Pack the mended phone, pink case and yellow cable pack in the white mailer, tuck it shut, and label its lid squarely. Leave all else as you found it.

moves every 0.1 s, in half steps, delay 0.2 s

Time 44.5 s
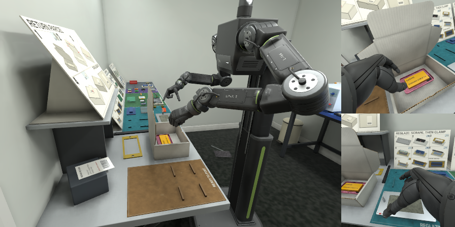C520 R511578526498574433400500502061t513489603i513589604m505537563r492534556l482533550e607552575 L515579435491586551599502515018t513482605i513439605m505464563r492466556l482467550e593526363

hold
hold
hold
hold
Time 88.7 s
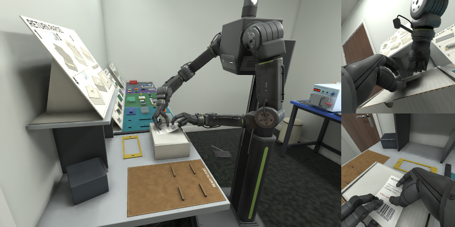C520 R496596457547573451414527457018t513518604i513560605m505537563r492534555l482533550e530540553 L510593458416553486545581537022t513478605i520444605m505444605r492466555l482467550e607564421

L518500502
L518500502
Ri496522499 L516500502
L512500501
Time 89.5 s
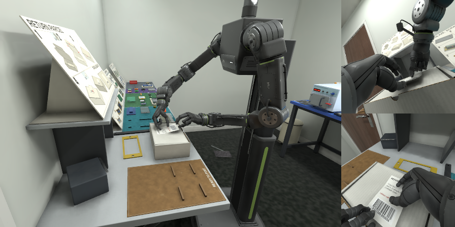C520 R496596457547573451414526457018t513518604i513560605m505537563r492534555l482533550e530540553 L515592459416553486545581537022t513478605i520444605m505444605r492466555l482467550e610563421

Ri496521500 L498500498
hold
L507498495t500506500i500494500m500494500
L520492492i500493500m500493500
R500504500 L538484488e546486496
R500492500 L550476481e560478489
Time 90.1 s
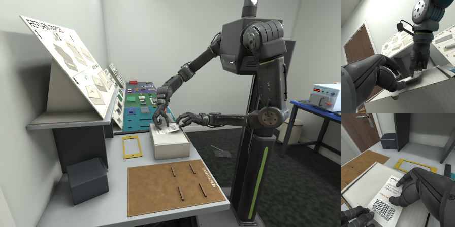C520 R496596458547573451414526457018t513518604i513560606m505537563r492534555l482533550e530540553 L516592459416553486545581537027t513481605i520441605m505441605r492466555l482467550e611563420

R512484503 L556468462t500501500
R532484505 L555460439
R545492508i498509498 L550452417
R553504510i500500499 L547448404
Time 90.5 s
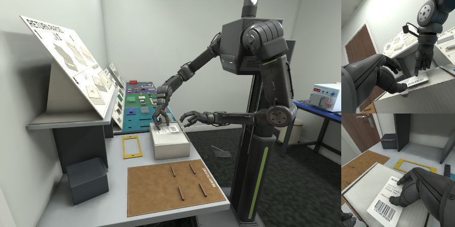C520 R496594458547574451414527457025t513518604i510574606m505537563r492534555l482533550e530540555 L524588455417554486546581537035t513484605i520437605m505437605r492466555l482467550e621558416

R545512508i502486500e514508518 L544446399
R530520505i503483500 L542446399500498502500
R514522503i503484500 L536450408
Ri502490499 L528458422
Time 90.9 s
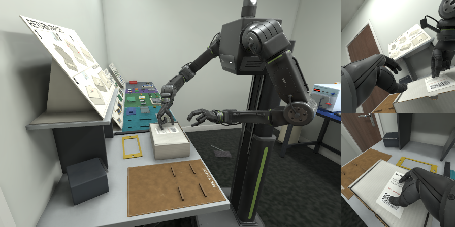C520 R503595459547574451414527458024t513518604i511571605m505537563r492534555l482533550e533542558 L531581441417554486546581537035t513484605i520437605m505437605r492466555l482467550e628550402

Ri500494500 L521470445
hold
R505498503 L507492487
R505484503i499502500
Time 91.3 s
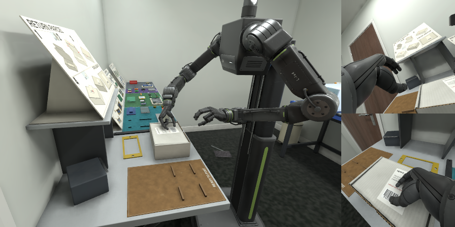C520 R504596459547573451414527457016t513518604i514557605m505537563r492534555l482533550e533542558 L535574429417554486546581537035t513484605i520437605m505437605r492466555l482467550e631542393

R517476506i499503500
R535476508i499503500
R549488509
R553504510i500502500
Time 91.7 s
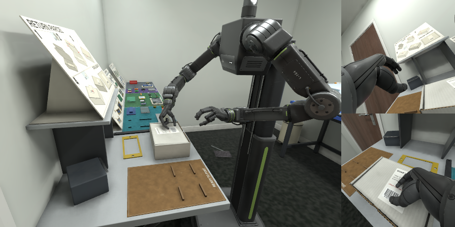C520 R505594459547574451414527458017t513518604i513558605m505537563r492534555l482533550e534542560 L536574428417553485545581537035t513484605i520437605m505437605r492466555l482467550e632542392

R545516508
R527522506
R514522503
hold
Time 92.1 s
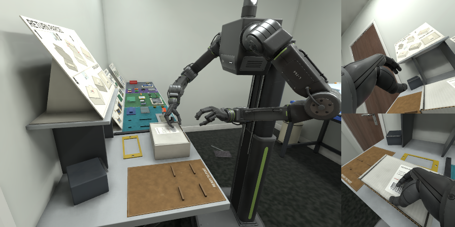C520 R513595461547574451414527458018t513518604i513560605m505537563r492534555l482533550e537544563 L536574428417553485545581537035t513484605i520437605m505437605r492466555l482467550e632542392

R504508501
Ri499501501
R506496501i499502501
R506478501
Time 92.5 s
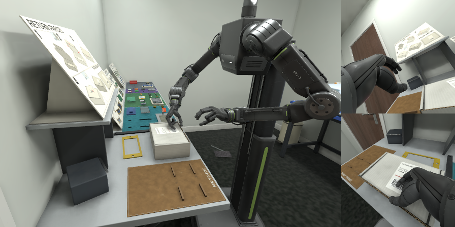C520 R513597461547573451414527458018t513518604i514559605m505537563r492534555l482533550e538544563 L536574428417553485545581537035t513484605i520437605m505437605r492466555l482467550e632542392

R504458511t500498500i499505501
R498438528
R494432560i500502500e492456562
R489436592
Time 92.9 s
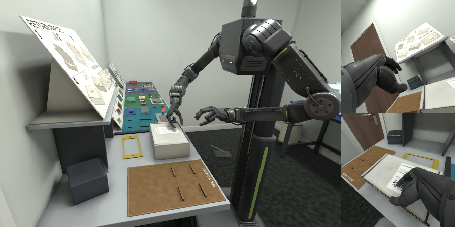C520 R514592462547574451414527458021t513517604i513563606m505537563r492534555l482533550e537543565 L536574427417553485545581537035t513484605i520437605m505437605r492466555l482467550e632542392

R487444618
R486448632
R487450637i500499500
R488450635
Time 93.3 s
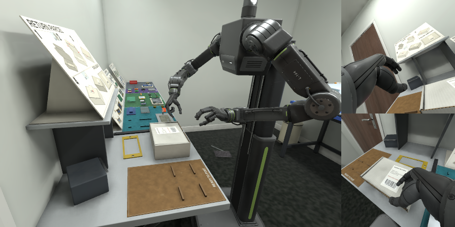C520 R511582479547574451413527458022t513516604i513564606m505537563r492534555l482533550e539533580 L536574428417553485545581537035t513484605i520437605m505437605r492466555l482467550e632542392

R489456621
R489462600
R492474570
R497484540
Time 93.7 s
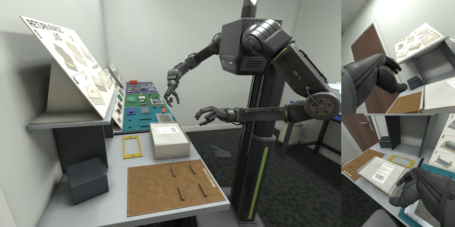C520 R509575498547574451413527458021t513516604i513563606m505537563r492534555l482533550e546522594 L536574428417553485545581537035t513484605i520437605m505437605r492466555l482467550e632542392

hold
hold
hold
hold
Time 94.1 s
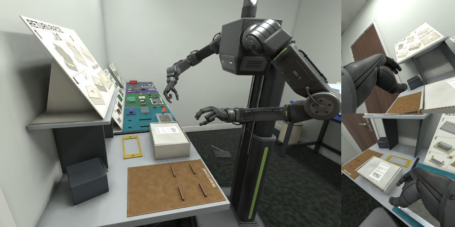C520 R508573503547573451414527458021t513516604i513563606m505537563r492534555l482533550e548519597 L536574428417553485545581537035t513484605i520437605m505437605r492466555l482467550e632542392

hold
hold
L504500499
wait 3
L502498500
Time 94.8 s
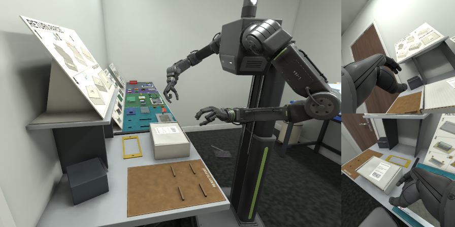C520 R508573504547573451414527458021t513516604i513563606m505537563r492534555l482533550e548519597 L536574428417553485545581537035t513484605i520437605m505437605r492466555l482467550e632542392

hold
hold
hold
hold
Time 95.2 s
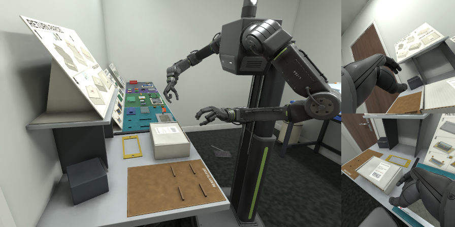C520 R508573504547573451414527458021t513516604i513563606m505537563r492534555l482533550e548519597 L536574428417553485545581537035t513484605i520437605m505437605r492466555l482467550e632542392

hold
hold
hold
hold
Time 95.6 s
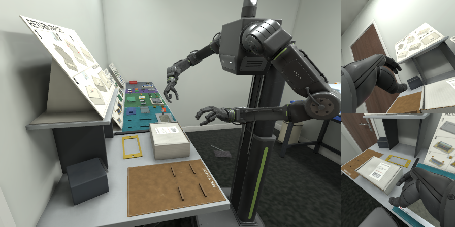C520 R508573504547573451414527458021t513516604i513563606m505537563r492534555l482533550e548519597 L536574428417553485545581537035t513484605i520437605m505437605r492466555l482467550e632542392

done
